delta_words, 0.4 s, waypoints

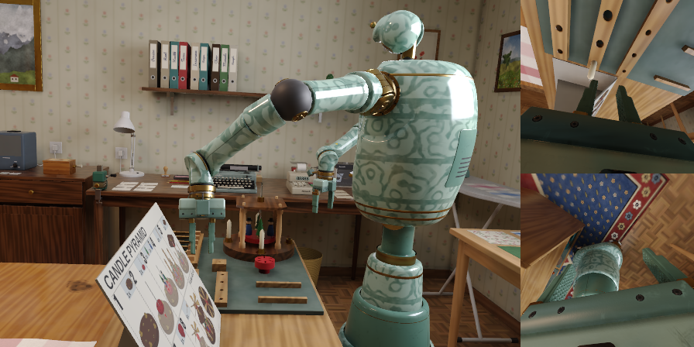R 277 397 1726, -1 100 0, 62 1 78, 110. L -124 348 1005, 8 93 -35, 98 -1 18, 31. Base. Camera 483, 1 15 99, 100 -5 0

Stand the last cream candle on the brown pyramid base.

R right 0 tipaway 0 L left 28 down 20 near 37 tipnear 3 ccw 1 open 3
